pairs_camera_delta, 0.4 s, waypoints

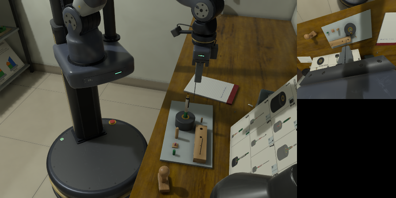R 156 -67 863, -1 80 60, 19 -59 78, 1. Base. Camera 716, 1 -79 -61

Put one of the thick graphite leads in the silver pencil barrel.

position x=-10 y=-31 z=+16 rotation rx=+0.7 ry=-0.2 rz=-0.1 grip=+1 | base forward=+0 left=+0 turn_left=+0.0
